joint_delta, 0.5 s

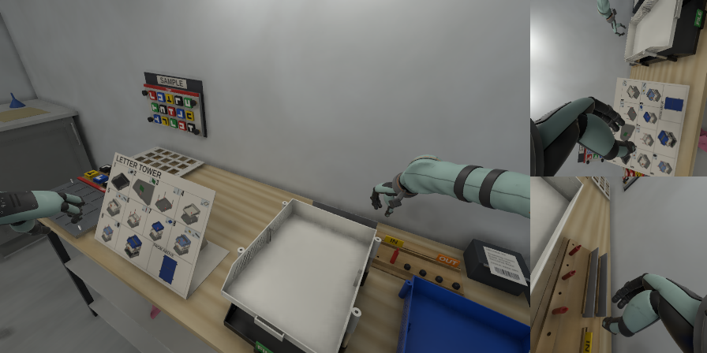R joints 37 101 -49 85 97 -45 21, 463 -616 180, -6 -21 -98, 99 -12 -3, 25, tips 13 20 105, 18 58 105, 3 58 105. L joints 66 57 -35 109 91 -75 -1, 550 130 325, 55 5 -84, -27 95 -12, 28, tips 12 -19 105, 18 -60 106, 3 -60 105. Torso joints 284. Base. Head -26 26. Camera 121 -42 616, 76 -39 -51, -44 -90 4

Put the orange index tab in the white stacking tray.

R432485472357545567546501t500500500i500500500 L500500500500500500500501t500499500i500499500m500500500 B500500500
